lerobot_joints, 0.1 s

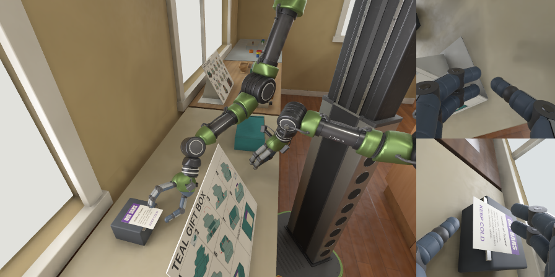R joints -20 16 58 34 -48 -5, 663 56 949, 83 43 -36, 51 -34 79, 60, tips 0 -40 146, 12 37 147, -12 37 147. L joints -51 -26 121 17 -83 63, 286 -5 988, 56 -15 -82, -80 -36 -48, 11, tips 0 15 145, 12 -14 146, -12 -14 146. Torso joints 823. Base. Camera 644 561 1554, -24 -79 -57, -95 31 -3
{"right_j1.pos": -20.0, "right_j2.pos": 16.3, "right_j3.pos": 57.6, "right_j4.pos": 33.5, "right_j5.pos": -47.6, "right_j6.pos": -4.8, "right_grip.pos": 48, "right_thumb_x.pos": 0.0, "right_thumb_y.pos": -39.9, "right_thumb_z.pos": 145.9, "right_index_x.pos": 11.5, "right_index_y.pos": 37.2, "right_index_z.pos": 146.7, "right_middle_x.pos": -11.5, "right_middle_y.pos": 37.1, "right_middle_z.pos": 146.9, "left_j1.pos": -51.0, "left_j2.pos": -25.5, "left_j3.pos": 121.0, "left_j4.pos": 16.6, "left_j5.pos": -82.9, "left_j6.pos": 63.0, "left_grip.pos": 9, "left_thumb_x.pos": 0.0, "left_thumb_y.pos": 14.7, "left_thumb_z.pos": 145.2, "left_index_x.pos": 11.5, "left_index_y.pos": -13.8, "left_index_z.pos": 146.4, "left_middle_x.pos": -11.5, "left_middle_y.pos": -13.6, "left_middle_z.pos": 146.4, "t1.pos": 823.2, "forward.pos": 0.0, "left.pos": 0.0, "turn_left.pos": 0.0}

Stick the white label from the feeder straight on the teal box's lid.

{"right_j1.pos": -20.2, "right_j2.pos": 19.5, "right_j3.pos": 49.1, "right_j4.pos": 36.3, "right_j5.pos": -43.3, "right_j6.pos": -8.6, "right_grip.pos": 41, "right_thumb_x.pos": 0.0, "right_thumb_y.pos": -34.9, "right_thumb_z.pos": 145.9, "right_index_x.pos": 11.5, "right_index_y.pos": 32.2, "right_index_z.pos": 146.7, "right_middle_x.pos": -11.5, "right_middle_y.pos": 32.1, "right_middle_z.pos": 146.9, "left_j1.pos": -51.0, "left_j2.pos": -25.5, "left_j3.pos": 121.0, "left_j4.pos": 16.6, "left_j5.pos": -82.9, "left_j6.pos": 63.0, "left_grip.pos": 9, "left_thumb_x.pos": 0.0, "left_thumb_y.pos": 15.0, "left_thumb_z.pos": 145.2, "left_index_x.pos": 11.5, "left_index_y.pos": -14.2, "left_index_z.pos": 146.6, "left_middle_x.pos": -11.5, "left_middle_y.pos": -14.0, "left_middle_z.pos": 146.5, "t1.pos": 823.2, "forward.pos": 0.2, "left.pos": 0.1, "turn_left.pos": 0.0}
